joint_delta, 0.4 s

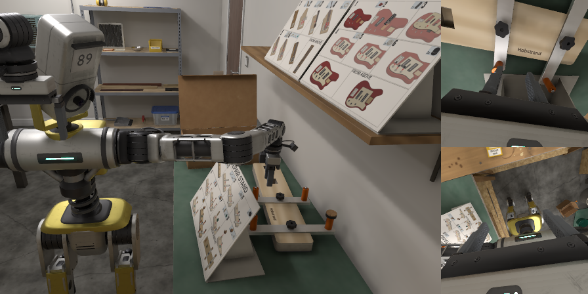R joints 157 6 -104 76 -25 102 -111, 281 22 511, 0 0 -100, 0 -100 0, 110. L joints 110 60 81 84 -101 -83 -62, -49 669 172, 0 -1 -100, 99 -13 1, 47. Torso joints 476. Base. Camera 946 326 783, -90 14 -42, 14 99 4

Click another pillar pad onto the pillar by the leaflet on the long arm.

R503501501503501499502500 L501503499499501499498500 B428500499
